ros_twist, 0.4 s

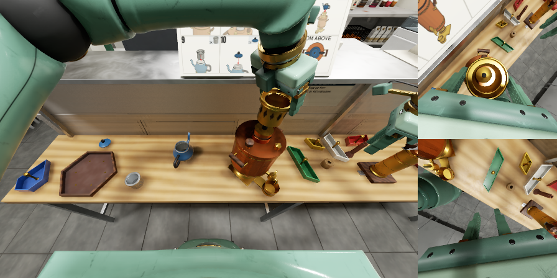R 377 -463 282, -2 -1 -100, 71 -71 -1, 32. L 439 -172 392, 21 -38 -90, -86 -50 1, 86. Base. Head 0 52. Camera 148 0 602, 62 0 -78, 0 -100 0

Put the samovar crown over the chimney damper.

right_twist: {linear: {x: 0.000, y: 0.000, z: 0.000}, angular: {x: 0.00, y: 0.00, z: 0.00}}
right_gripper: {position: 0.032}
left_twist: {linear: {x: 0.003, y: -0.001, z: -0.033}, angular: {x: 0.00, y: 0.00, z: 0.00}}
left_gripper: {position: 0.076}
cmd_vel: {linear: {x: 0.000, y: 0.000}, angular: {z: 0.000}}
head: {pan: 0.00, tilt: 0.00}
